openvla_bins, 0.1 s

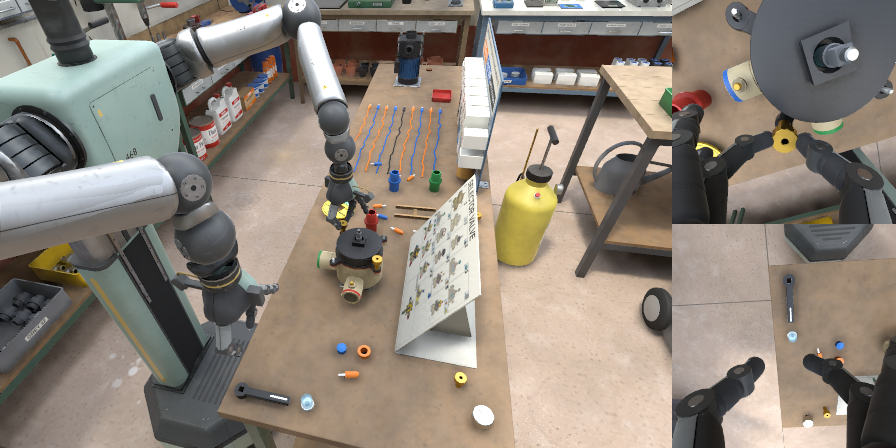R -160 190 658, 5 75 66, 22 -65 73, 36, tips 0 -28 145, 23 99 133, 0 26 147, -23 101 131. L 20 -8 1077, 4 76 65, -63 52 -57, 19, tips 0 20 144, 23 -81 144, 0 -17 145, -23 -78 145. Base. Camera 857, -5 -76 -65

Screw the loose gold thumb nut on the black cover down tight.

128 128 128 128 128 128 73 128 128 128 128 128 128 128 128 128 128 128 128 128 128 128 130 144 143 8 128 135 131 128 128 128 128 117 134 128 128 128 128 128 128
